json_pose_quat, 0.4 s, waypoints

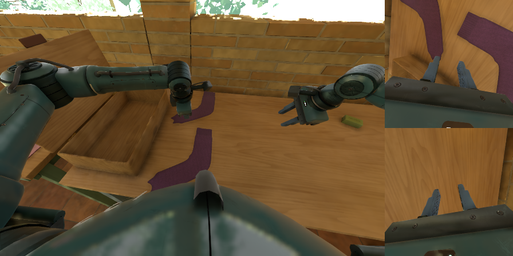R 489 -308 186, 39 15 -91, 91 6 40, 40. L 515 68 169, 41 -1 -91, -90 -16 -41, 39. Base. Head 5 48. Camera 108 7 520, 67 6 -74, 9 -100 0
{"right": {"position": [0.489, -0.308, 0.186], "rotation": [0.094, 0.659, 0.721, 0.193], "gripper": 0.040}, "left": {"position": [0.515, 0.068, 0.169], "rotation": [0.132, -0.744, 0.633, -0.165], "gripper": 0.039}, "base": [0.000, 0.000, 0.000], "head": [0.087, 0.838]}

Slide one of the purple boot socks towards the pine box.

{"right": {"position": [0.531, -0.246, 0.172], "rotation": [0.038, 0.798, 0.563, 0.210]}, "left": {"position": [0.548, 0.083, 0.158], "rotation": [0.112, -0.783, 0.601, -0.116]}, "head": [0.084, 0.836]}
